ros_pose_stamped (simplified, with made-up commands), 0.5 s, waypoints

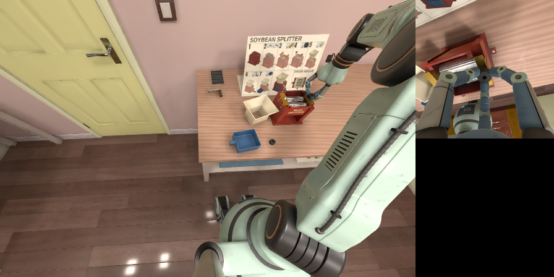R 479 -295 148, 0 0 -100, -74 -67 0, 21, tips 0 -18 146, 15 9 146, -17 10 146. Base. Camera 37 207 620, 46 -2 -89, -5 -100 0
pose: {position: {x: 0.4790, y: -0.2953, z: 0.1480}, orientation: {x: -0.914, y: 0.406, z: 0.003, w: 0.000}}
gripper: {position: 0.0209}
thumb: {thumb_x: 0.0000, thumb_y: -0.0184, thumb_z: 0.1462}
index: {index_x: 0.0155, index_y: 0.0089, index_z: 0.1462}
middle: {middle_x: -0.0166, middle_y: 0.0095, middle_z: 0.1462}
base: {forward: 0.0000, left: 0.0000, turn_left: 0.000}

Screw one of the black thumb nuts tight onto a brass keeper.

pose: {position: {x: 0.4781, y: -0.2952, z: 0.1500}, orientation: {x: -0.585, y: 0.811, z: 0.000, w: -0.002}}
gripper: {position: 0.0059}
thumb: {thumb_x: 0.0000, thumb_y: 0.0041, thumb_z: 0.1338}
index: {index_x: -0.0117, index_y: -0.0065, index_z: 0.1262}
middle: {middle_x: 0.0116, middle_y: -0.0065, middle_z: 0.1268}
base: {forward: 0.0001, left: -0.0001, turn_left: 0.000}
